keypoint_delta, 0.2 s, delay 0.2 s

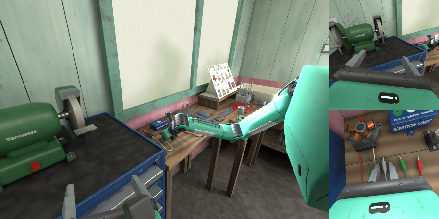R -4 523 756, -43 78 45, 72 0 69, 26. L -111 256 206, -54 7 84, 81 34 48, 110. Base. Camera 539, 0 40 92, 100 -1 0

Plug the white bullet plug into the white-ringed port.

R499502501522502517484502481 L499501500 B500500500
